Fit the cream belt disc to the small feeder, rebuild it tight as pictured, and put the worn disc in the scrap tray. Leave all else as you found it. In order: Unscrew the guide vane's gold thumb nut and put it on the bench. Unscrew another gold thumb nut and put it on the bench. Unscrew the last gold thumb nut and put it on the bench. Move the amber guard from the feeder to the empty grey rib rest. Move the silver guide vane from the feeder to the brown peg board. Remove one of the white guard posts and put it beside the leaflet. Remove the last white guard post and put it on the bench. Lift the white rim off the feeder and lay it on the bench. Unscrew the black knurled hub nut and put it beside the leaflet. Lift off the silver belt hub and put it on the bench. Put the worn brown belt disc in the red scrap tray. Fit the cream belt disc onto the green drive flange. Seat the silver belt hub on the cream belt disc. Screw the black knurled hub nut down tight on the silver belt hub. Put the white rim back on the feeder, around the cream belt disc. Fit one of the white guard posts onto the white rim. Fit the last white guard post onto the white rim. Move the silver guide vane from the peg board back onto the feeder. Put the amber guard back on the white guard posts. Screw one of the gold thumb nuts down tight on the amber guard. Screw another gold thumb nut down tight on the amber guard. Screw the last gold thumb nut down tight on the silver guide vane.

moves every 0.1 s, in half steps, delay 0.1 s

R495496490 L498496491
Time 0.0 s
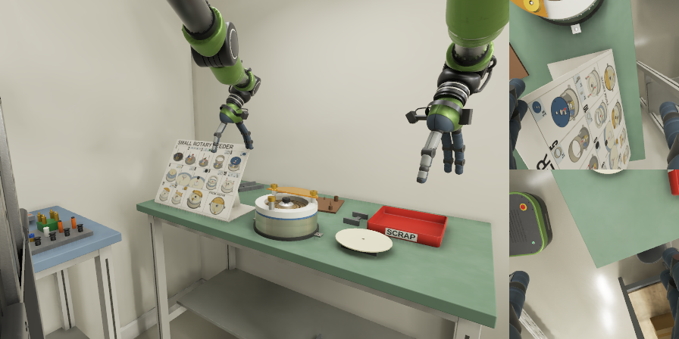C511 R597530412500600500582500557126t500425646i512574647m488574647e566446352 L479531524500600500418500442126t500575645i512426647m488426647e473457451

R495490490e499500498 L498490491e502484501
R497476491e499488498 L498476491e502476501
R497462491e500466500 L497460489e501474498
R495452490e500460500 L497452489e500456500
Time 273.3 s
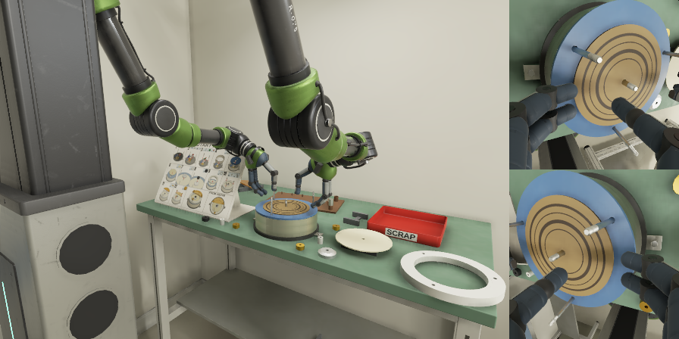C511 R540567487465590526572544446047t500468646i512532647m488532647e519502398 L510567510536590473571455446033t500526645i512476646m488475646e428503466

R498506499t500506499i500495499m500495499 L501508498
R496508499t500502500i500499500m500498500 L501510498
R496510499t500506499i500495499m500495499 L499510498
R496512499t500501500i500498500m500498500 L501510498
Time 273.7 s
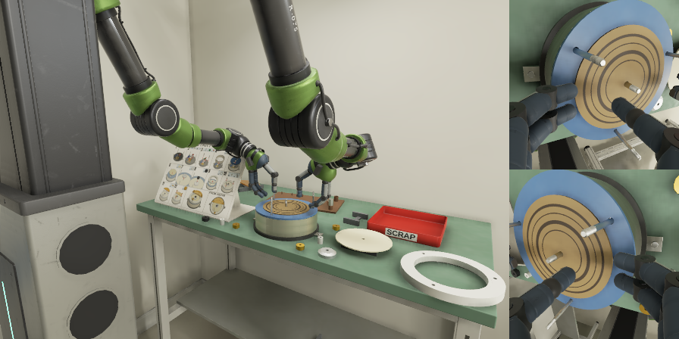C511 R540568487465590526572544446037t500473645i512527646m488527647e519502399 L510568510536589473571455446033t500526645i512476646m488475646e429502467

R496512501t500503500i500498500m500498500 L501512498
R496512501t500499500m500500501 L501512498501500502500
R496514501 L501512498
R496512499t500499500 L501512498
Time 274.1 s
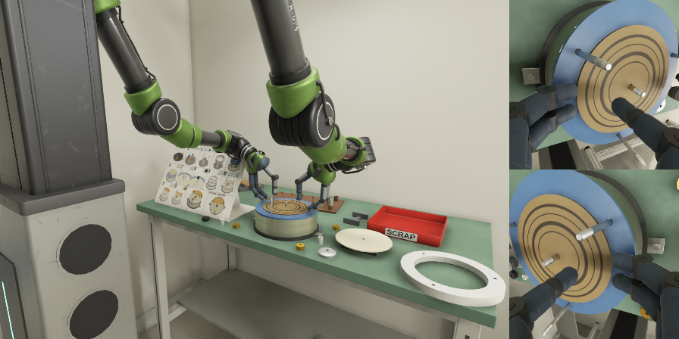C511 R540571488465590526572544446033t500475645i512525646m488525647e520502399 L510570510535590473572456446033t500526645i512476646m488475646e429502467

R496512499 L499512498
R496510499m500500499 L499510498
R496508499 L499508498
R496506499 L499506496
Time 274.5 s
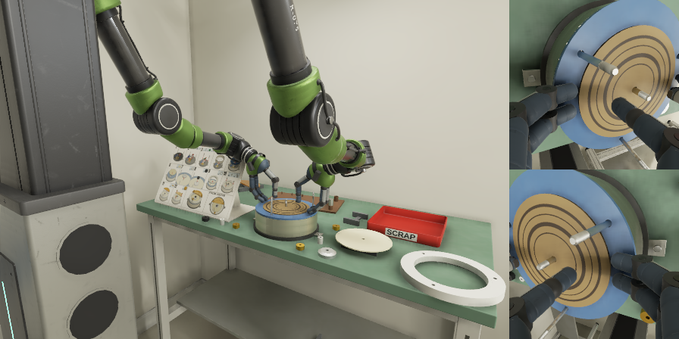C511 R539573488465590526572544446034t500474645i512525646m488525647e520501400 L510573510535590473572456446033t500526645i512476646m488475646e430501468

R496504499 L501504496
R496504499 L501502496
R494502500 L504500495
R491502502i500501501m500501501 L504500493
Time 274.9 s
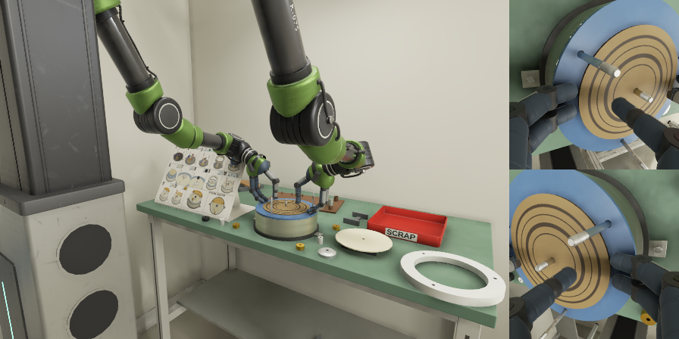C511 R539574488465590526572544446033t500474645i512524646m488524646e520501400 L511573510535590474572456446033t500526645i512476646m488476646e431501468

R490502505 L506500493i500499501m500499501
R490502505i500502501 L506500493
R490502505 L507500492
R491502503m500502501 L507500492
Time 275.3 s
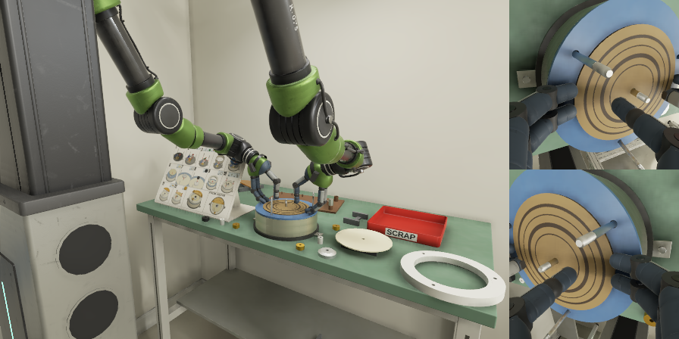C511 R538574489465590526572543446032t500474645i512523646m488524646e520501401 L512573509534590474572457446033t500526645i512476647m488476647e431501468

R491502502i500503501
Rm500502501 L504502495
hold
R494504500
